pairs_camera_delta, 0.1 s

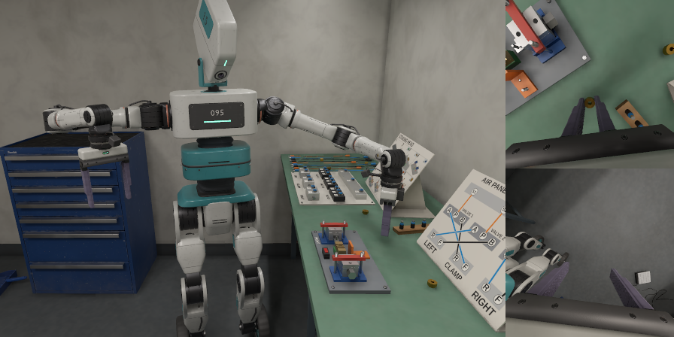R -442 94 1069, 1 96 29, -78 19 -60, 100. L 462 215 1200, 1 96 29, 43 -27 86, 24. Base. Camera 602, -2 -96 -29

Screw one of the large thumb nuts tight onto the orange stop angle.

R: position x=+0 y=+0 z=-1 | L: position x=-34 y=-5 z=-39 rotation rx=-0.2 ry=-15.3 rz=-4.6 grip=-11 | base forward=+0 left=+0 turn_left=+0.0
